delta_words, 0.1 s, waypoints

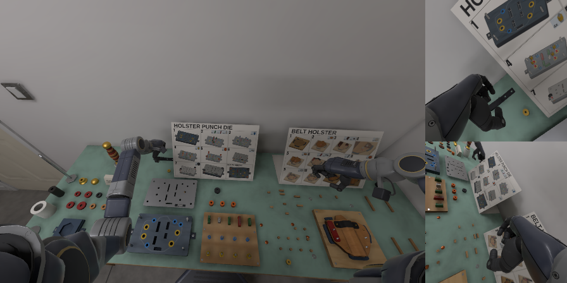R 412 538 282, 0 100 0, -67 0 74, 20, tips 17 22 107, 17 71 108, 6 43 74, -9 40 66, -21 39 59. L -271 674 503, 1 100 -1, -17 -1 -99, 20, tips 17 -23 107, 17 -71 108, 7 -44 75, -10 -40 66, -21 -39 59. Base. Head 3 48. Camera 769, 0 74 67, 100 0 0

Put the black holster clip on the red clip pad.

R away 1 tipaway 0 open 1t500500500i500501500m500500499r500500500l500500500 L left 28 down 24 away 44 tipaway 1 ccw 6 close 1t500500500m500500500r500500500l501500500 B500500500 E501500
